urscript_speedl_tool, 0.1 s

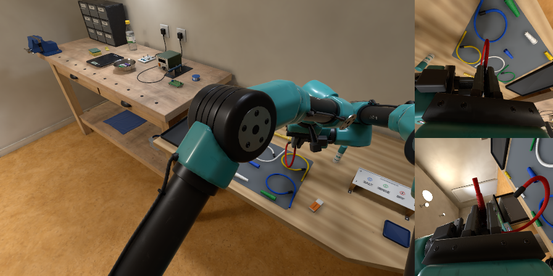R 322 509 612, -96 18 23, 18 98 -4, 14. L 307 506 564, 2 99 13, -98 0 17, 6. Camera 708, 0 65 76, 100 0 0

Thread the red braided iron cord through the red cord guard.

speedl(in_tool([0.005, 0.003, 0.000, 0.00, -0.03, 0.04]), a=5) # right
rq_move(169) # right
speedl(in_tool([0.000, 0.000, 0.000, 0.00, 0.00, 0.00]), a=5) # left
rq_move(255) # left
